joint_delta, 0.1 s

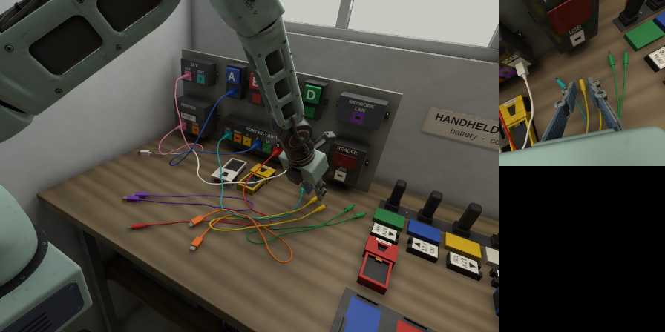R joints 30 49 10 99 12 -2 -24, 660 -227 845, 56 -13 -82, -22 -98 0, 28. Torso joints 365. Base. Camera -11 -394 1307, 75 42 -52, 53 -84 8

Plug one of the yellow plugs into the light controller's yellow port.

R502521504495496484499500 B500500500
